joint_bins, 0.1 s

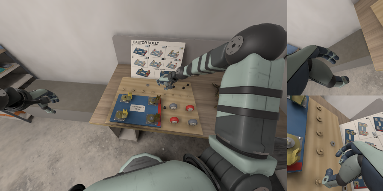R joints 138 17 -8 102 -20 -9 -40, 549 -246 92, -2 1 -100, 87 50 -1, 22, tips 13 15 91, 13 64 91, 5 36 62, -8 34 55. L joints 168 59 44 130 76 -7 -18, 417 302 251, 0 0 -100, -98 -18 0, 45, tips 12 -10 105, 19 -68 105, 5 -68 106, -8 -34 55. Torso joints 618. Base. Camera 127 -17 594, 60 -14 -79, -22 -97 0

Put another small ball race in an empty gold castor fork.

122 126 129 121 143 135 151 71 128 128 128 128 128 128 128 128 128 128 128 128 128 128 128 128 128 128 128 142 128 128 128 128 128 128 128 128 128 128 128 128 128 128 128 128
